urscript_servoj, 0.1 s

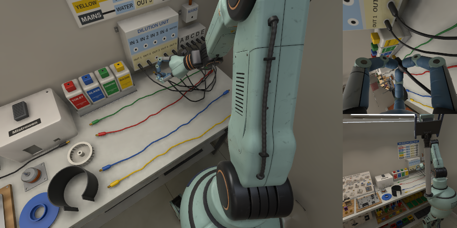R joints 29 29 118 87 54 65, 517 -63 165, 58 58 -57, -70 1 -71, 12, tips 0 -13 131, 14 6 132, -14 6 132. Torso joints 307. Base. Head -32 58. Camera 28 173 695, 45 -28 -85, -53 -85 0
servoj([0.4992, 0.5073, 2.0553, 1.5116, 0.9493, 1.1385])
rq_move(233)
set_thumb([0.000, -0.013, 0.131])
set_index([0.014, 0.006, 0.132])
set_middle([-0.014, 0.006, 0.132])
set_torso([0.307])
set_base([0.000, 0.000, 0.0000])
set_head([-0.5568, 1.0114])

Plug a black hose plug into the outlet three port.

servoj([0.5182, 0.5480, 1.9923, 1.6098, 0.9105, 1.2620])
rq_move(254)
set_thumb([0.000, -0.012, 0.131])
set_index([0.001, 0.004, 0.124])
set_middle([-0.002, 0.003, 0.123])
set_base([0.000, 0.000, -0.0001])
